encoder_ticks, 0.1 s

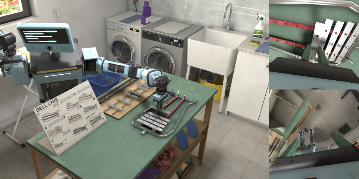R joints 14 140 55 102 -36 102 -131, 361 -238 385, 0 0 -100, 0 -100 0, 110. L joints 105 62 -57 54 -107 104 25, 532 623 78, -1 -1 -100, 60 -80 0, 24. Torso joints 379. Base. Camera 1956 20 1145, -82 25 -51, 29 96 0
2212,3637,2669,3204,1642,3210,558,110,3248,2757,1405,2666,826,3232,2333,24,379,0,0,2048

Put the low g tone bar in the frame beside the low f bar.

2212,3636,2669,3205,1643,3210,558,110,3248,2738,1398,2614,807,3205,2299,0,379,0,0,2048
